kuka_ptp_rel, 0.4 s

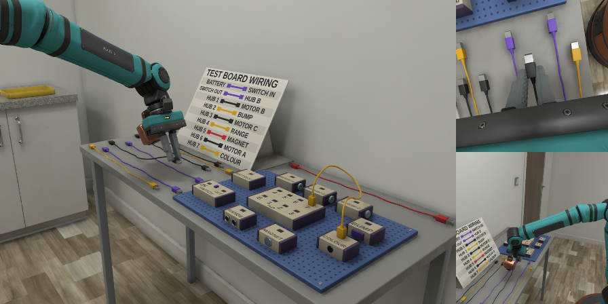R joints 11 10 105 -26 75 -63, 670 -214 829, -20 -39 -90, -88 48 -2, 14. Camera -285 -760 1199, 88 35 -31, 37 -93 0

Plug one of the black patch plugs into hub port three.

PTP_REL {A1 8.40, A2 -5.64, A3 1.20, A4 4.66, A5 -7.12, A6 -7.25}
GRIP(0.0)
